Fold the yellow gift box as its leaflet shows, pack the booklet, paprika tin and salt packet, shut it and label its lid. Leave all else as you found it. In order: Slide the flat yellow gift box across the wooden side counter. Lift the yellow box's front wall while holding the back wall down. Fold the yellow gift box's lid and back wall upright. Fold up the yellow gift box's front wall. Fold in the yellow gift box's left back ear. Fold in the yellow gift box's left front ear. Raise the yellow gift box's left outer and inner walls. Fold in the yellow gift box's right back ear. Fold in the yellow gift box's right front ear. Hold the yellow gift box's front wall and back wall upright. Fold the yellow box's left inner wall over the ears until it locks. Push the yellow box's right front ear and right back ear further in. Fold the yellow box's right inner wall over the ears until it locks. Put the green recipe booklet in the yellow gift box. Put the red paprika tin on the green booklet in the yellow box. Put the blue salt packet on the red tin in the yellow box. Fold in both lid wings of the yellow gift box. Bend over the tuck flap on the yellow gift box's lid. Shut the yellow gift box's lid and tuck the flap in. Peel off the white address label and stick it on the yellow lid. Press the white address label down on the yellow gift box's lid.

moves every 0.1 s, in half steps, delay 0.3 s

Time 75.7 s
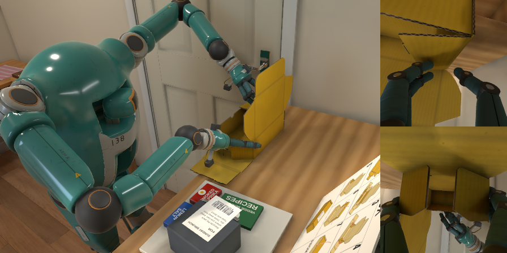C531 R524648467560550562424512564126t500418641i512580642m488579642e443620372 L553632504556567451555514582036t500527646i512474647m488474647e486567594

L504502499500502500500
R502506501
Li500499501
Rt500517506i500477507m500492503 L503506499498500499500
Rt500518507i500476508m500491504 L506522496488502498500
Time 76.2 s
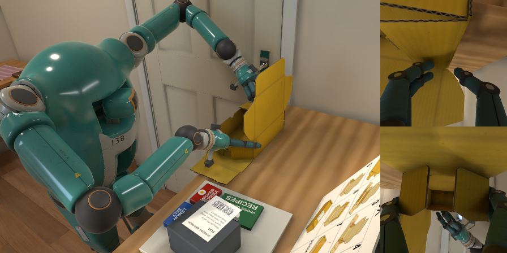C531 R524648467560550562424512564126t500418640i512579643m488579642e443620372 L556632503553566447560514579036t500527646i512475646m488474647e487568594

Rt500519507i500474508m500490504 L508540494482502496500
L505548498489500490500i500498500
L501544498499500485500t500498500i500501500m500502500e507546504
L503530499507500486500t500493498i500506499m500505499e506540502
L504518499511500487500
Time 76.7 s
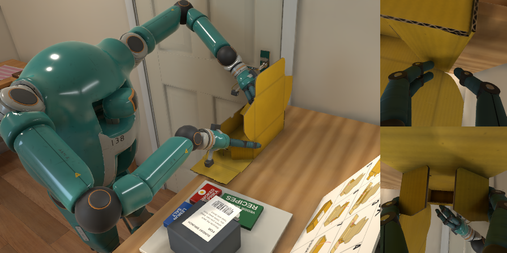C531 R524648467560550562424512564126t500418640i512579643m488578643e443620372 L557638503555559441561519577036t500528646i512474647m488474647e488572594

Ri500473508m500491504 L505510498513500487500m500504499
L505512498512498489500t500496499i500507499m500503499
L504514495512498489500t500496499i500506499m500503499
Rt500512505i500482506m500494502 L502512494511500491500t500495499i500506499m500504499
Rt500503502i500496502m500499501 Lt500494499i500506499
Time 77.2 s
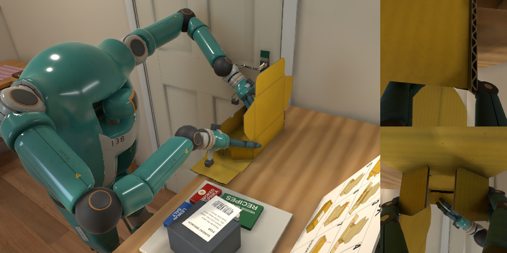C531 R524648467560550562424512564126t500418640i512579643m488578643e443620372 L557643502562557446563505578027t500522644i512477646m488479646e489579594

Rt500499499i500501499m500501499 Lt500492498m500504499
Rt500498498i500503498m500503498 L501504496t500491498i500506499m500504500
R502506501501500498500 Lt500492498
Lt500496499i500503499m500500501
Rt500497499i500502499m500505498 Lt500499500i500502500m500498501
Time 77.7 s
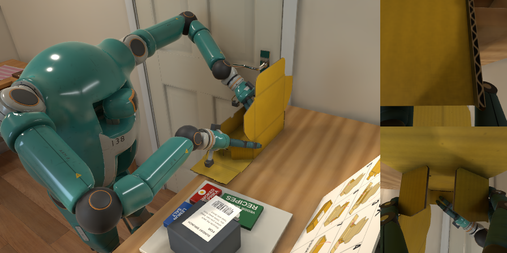C531 R524648467560550562424512564126t500415639i512581642m488580642e443620372 L558645502565557449563498578020t500520644i512480646m488483645e490582594

R503496503t500502502i500498501m500500501 Lt500501501i500501500m500496501
R506496506t500509505i500493503m500495503
R506498506t500513506i500490504m500491504 Lt500501500i500501500m500497500
R506498508t500508504i500494503m500494502 Lt500495498i500502499m500500499
Ri500494503m500496502 L501502503t500486495i500508498m500507498
